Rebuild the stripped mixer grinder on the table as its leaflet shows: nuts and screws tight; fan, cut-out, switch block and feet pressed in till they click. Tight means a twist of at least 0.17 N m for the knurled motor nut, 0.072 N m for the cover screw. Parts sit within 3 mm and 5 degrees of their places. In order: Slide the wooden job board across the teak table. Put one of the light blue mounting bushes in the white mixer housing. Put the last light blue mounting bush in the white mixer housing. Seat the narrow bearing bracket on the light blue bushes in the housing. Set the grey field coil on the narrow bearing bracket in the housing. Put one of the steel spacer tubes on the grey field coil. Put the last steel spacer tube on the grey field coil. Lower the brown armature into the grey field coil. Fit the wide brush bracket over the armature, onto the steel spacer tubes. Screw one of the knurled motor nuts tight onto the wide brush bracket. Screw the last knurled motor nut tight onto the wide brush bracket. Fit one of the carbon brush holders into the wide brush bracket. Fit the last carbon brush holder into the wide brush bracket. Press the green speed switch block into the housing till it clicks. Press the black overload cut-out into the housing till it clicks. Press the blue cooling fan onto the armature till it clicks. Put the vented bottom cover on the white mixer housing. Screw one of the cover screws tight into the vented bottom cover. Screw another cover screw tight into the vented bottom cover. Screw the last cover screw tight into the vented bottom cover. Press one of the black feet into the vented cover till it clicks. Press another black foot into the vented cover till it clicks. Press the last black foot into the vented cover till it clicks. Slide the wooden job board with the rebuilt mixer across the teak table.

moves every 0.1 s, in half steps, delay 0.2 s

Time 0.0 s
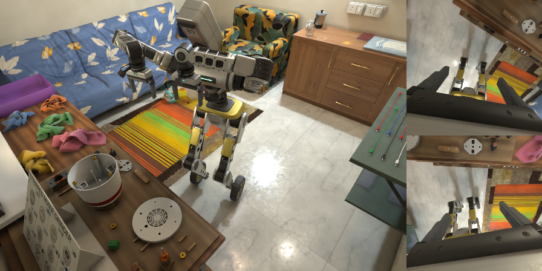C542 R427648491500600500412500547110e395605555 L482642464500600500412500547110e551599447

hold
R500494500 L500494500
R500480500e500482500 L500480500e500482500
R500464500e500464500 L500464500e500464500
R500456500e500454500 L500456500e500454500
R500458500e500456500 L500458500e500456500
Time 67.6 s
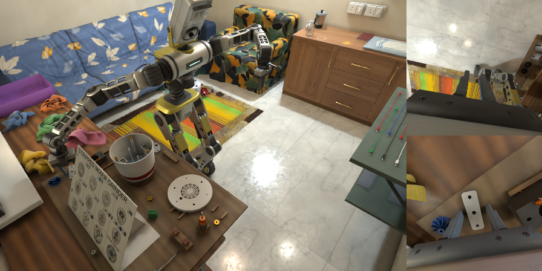C542 R329727441500600500591500542052e366652500 L581682555500600500432500427023e578626627

R500498500500500500460
R500498500502500499460
R500500500502500499460
R499500498500500500490
R500500500500500500490
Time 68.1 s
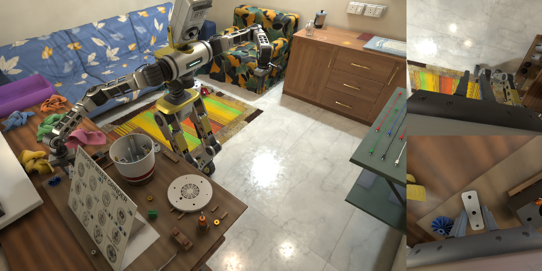C542 R329727441500600500591500542029e366652499 L581682555500600500432500427023e578626627

R500500500501500502490
hold
hold
hold
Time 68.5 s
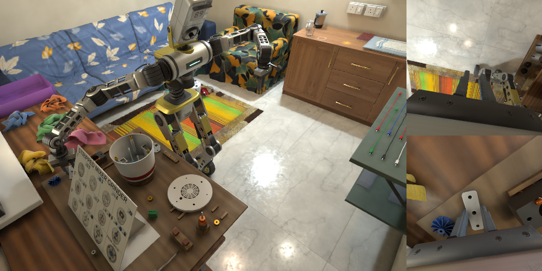C542 R329727441500600500591500542029e366652499 L581682555500600500432500427023e578626627

R500490500
R502476499
R512458497500498500500
R527442494500496500500e493476525
R540426492500494500500e491472526
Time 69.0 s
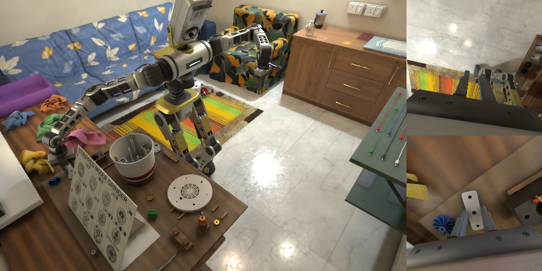C542 R329724441499600500590500543029e365649501 L581682555500600500432500427023e578626627

R548414489501492497500e493462525
R551408487501492497500e494458519
R551408487502492499500e495462511
R551410487500492500500e497466509
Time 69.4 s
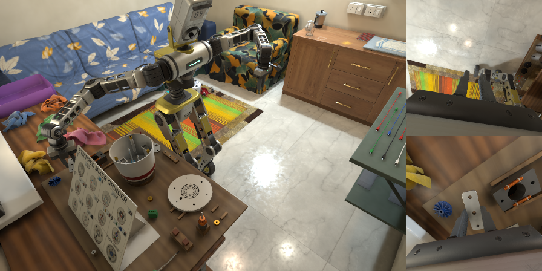C542 R337710439500600500589500546029e364644505 L581682555500600500432500427023e578626627

R554412487500492500500e498470504
R564418490502492499500
R573426493502492499500
R585440497500492500500
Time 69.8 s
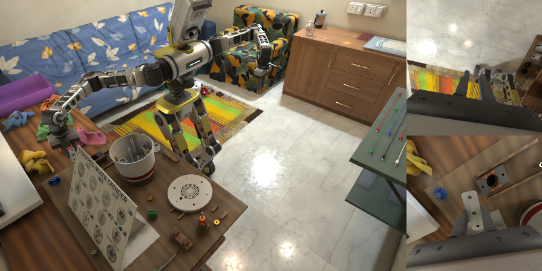C542 R348690436499600500586501551029e363636507 L581682555500600500432500427023e578626627

R592452500499492498500
R598466505501494497500e499500496
R602478507502494499500
R605488508500494500500
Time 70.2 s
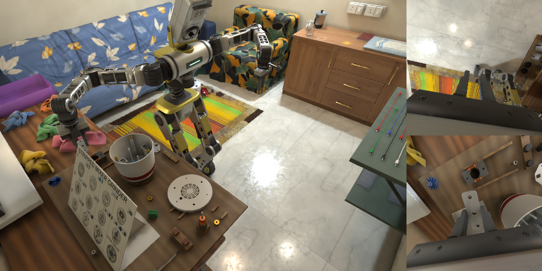C542 R365677435499600500583501556029e363631507 L581682555500600500432500427023e578626627

R607492507499494498500
R605496505501492497500e502504464
R606502502502490499500e505486455
R603514495500486500500e509476446
